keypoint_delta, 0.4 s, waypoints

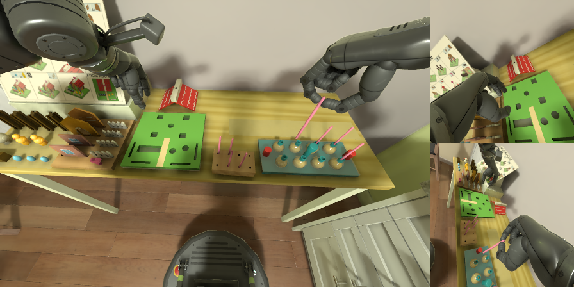R 181 187 215, -9 99 7, -73 -12 67, 0, tips 17 36 106, 19 53 108, 7 44 67, -10 41 60, -21 40 55. L -186 254 319, 0 100 0, 19 0 -98, 32, tips 15 -23 124, 24 -70 125, 7 -70 125, -10 -40 66, -21 -39 59. Base. Camera 1238, 0 82 57, 100 0 0

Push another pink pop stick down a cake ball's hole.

R603511507494499506494497506t500502499i500499499m500500501r500500500l500499500 L500501500500499496500499505t500500500i500500500m500500500r500499499l500500500 B500501500
